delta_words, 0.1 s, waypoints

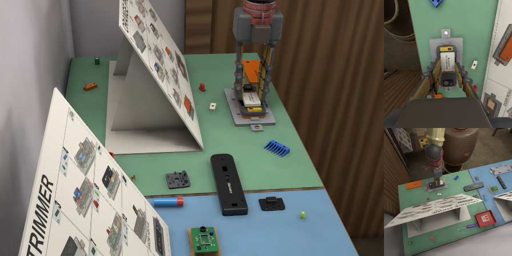R 140 564 1057, -1 100 0, -99 -1 -11, 33. Base. Camera 1418, 1 53 85, 100 -2 0

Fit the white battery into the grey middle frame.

R right 3 down 4 near 1 tipaway 2 cw 1 tipleft 4 close 7 B500500500
